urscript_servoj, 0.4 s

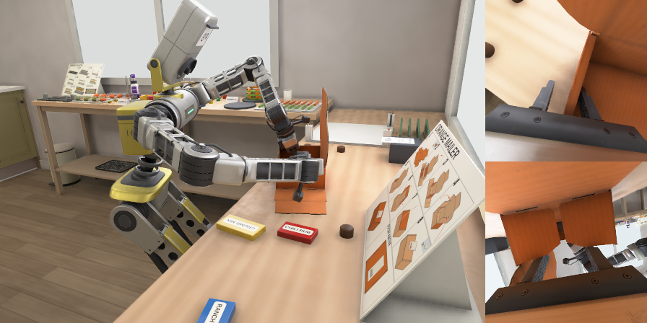R joints 78 51 -91 82 -17 60 -95, 487 -113 81, -4 96 -27, -100 -4 -1, 69. L joints 115 18 -127 104 -101 65 -92, 496 107 23, 43 18 -89, 6 -98 -17, 45. Torso joints 284. Base. Camera 443 -1181 466, -12 94 -33, 99 12 -4
servoj([1.3609, 0.8985, -1.5943, 1.4294, -0.2991, 1.0391, -1.6554]) # right
rq_move(96) # right
servoj([2.0125, 0.3220, -2.2137, 1.8118, -1.7551, 1.1286, -1.6057]) # left
rq_move(150) # left
set_torso([0.284])
set_base([0.000, 0.000, 0.0000])

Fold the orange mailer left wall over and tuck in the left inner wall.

servoj([1.3549, 0.8947, -1.6017, 1.4241, -0.3055, 1.0451, -1.6572]) # right
rq_move(95) # right
servoj([2.0314, 0.4152, -2.1361, 1.8026, -1.6220, 1.0767, -1.7870]) # left
rq_move(171) # left
set_torso([0.282])
set_base([0.000, 0.000, -0.0010])
